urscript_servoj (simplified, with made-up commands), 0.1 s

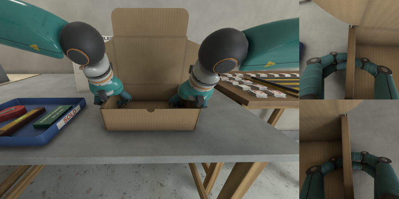R joints 75 51 -72 112 -147 77 -5, 545 -124 18, 59 0 -81, -2 -100 -1, 4, tips 0 -12 128, 12 10 130, -12 10 130. L joints 89 52 -87 109 -138 70 2, 554 122 23, 56 1 -83, 2 -100 0, 4, tips 0 11 128, 12 -10 130, -12 -10 130. Torso joints 447. Base. Head 0 26. Camera 197 0 219, 90 0 -44, 0 -100 0
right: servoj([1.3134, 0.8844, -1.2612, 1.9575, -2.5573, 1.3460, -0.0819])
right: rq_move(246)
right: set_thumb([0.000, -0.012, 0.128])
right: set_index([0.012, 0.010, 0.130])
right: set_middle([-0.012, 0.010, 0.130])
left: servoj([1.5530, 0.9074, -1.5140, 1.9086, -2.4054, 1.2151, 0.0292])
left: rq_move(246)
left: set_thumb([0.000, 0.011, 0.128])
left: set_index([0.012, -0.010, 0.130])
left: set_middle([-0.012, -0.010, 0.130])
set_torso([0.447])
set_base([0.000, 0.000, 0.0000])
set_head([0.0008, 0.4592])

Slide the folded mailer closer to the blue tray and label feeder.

right: servoj([1.3017, 0.8777, -1.2680, 1.9462, -2.5737, 1.3333, -0.0800])
right: rq_move(255)
right: set_thumb([0.000, -0.004, 0.123])
right: set_index([0.012, 0.003, 0.127])
right: set_middle([-0.012, 0.004, 0.127])
left: servoj([1.5407, 0.9001, -1.5181, 1.8969, -2.4172, 1.2057, 0.0308])
left: rq_move(254)
left: set_thumb([0.000, 0.006, 0.125])
left: set_index([0.012, -0.007, 0.129])
left: set_middle([-0.012, -0.006, 0.127])
set_head([-0.0010, 0.4587])
